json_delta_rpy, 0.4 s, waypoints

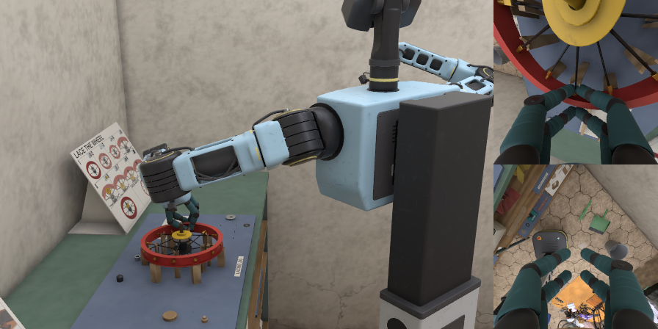R 332 -340 333, 0 0 -100, 1 -100 0, 13, tips 19 -14 131, 19 15 131, -19 15 131, -19 -14 131. L 516 245 87, 1 -34 -94, 56 78 -28, 0, tips 19 7 129, 19 -8 130, -19 -5 129, -19 5 129. Base. Camera -688 904 683, 77 -56 -30, -59 -81 -2

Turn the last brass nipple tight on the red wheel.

{"right": {"position": {"x": 0.1, "y": 0.1, "z": 0.0}, "thumb": {"thumb_x": 0.1, "thumb_y": 0.7, "thumb_z": 0.0}, "index": {"index_x": 0.0, "index_y": -0.4, "index_z": 0.0}, "middle": {"middle_x": 0.0, "middle_y": -0.8, "middle_z": -0.1}}, "left": {"position": {"x": 3.2, "y": 5.3, "z": -3.9}, "rotation": {"roll": -20.0, "pitch": 21.0, "yaw": 5.1}, "thumb": {"thumb_x": 0.1, "thumb_y": -13.2, "thumb_z": -7.3}, "index": {"index_x": 0.0, "index_y": 22.0, "index_z": -13.0}, "middle": {"middle_x": 0.0, "middle_y": 18.7, "middle_z": -10.9}, "ring": {"ring_x": 0.0, "ring_y": -18.7, "ring_z": -10.7}}}
